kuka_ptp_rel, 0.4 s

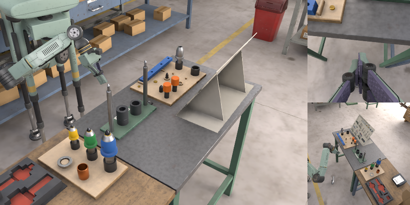R joints 60 94 -51 128 -87 94 45, 658 53 839, 52 22 -83, 40 -92 0, 0. Torso joints 397. Base. Camera 1809 -533 1633, -64 49 -59, 60 80 2

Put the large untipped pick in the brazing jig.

PTP_REL {A1 0.07, A2 -0.20, A3 -0.20, A4 0.23, A5 -0.21, A6 -0.10, A7 0.05}
SET_torso({t1 -31.9})
